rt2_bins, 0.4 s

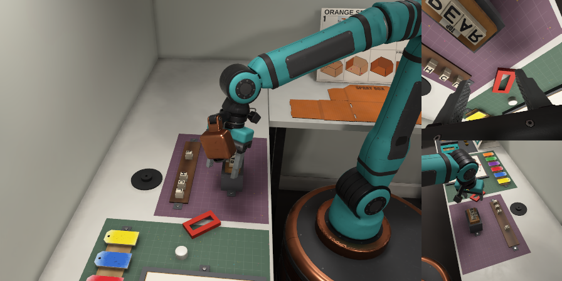R 464 327 108, 10 29 -95, -95 31 -1, 66. Camera 258 1049 735, 25 -77 -58, -95 -30 -1

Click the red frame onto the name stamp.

0 131 175 116 128 129 75 102
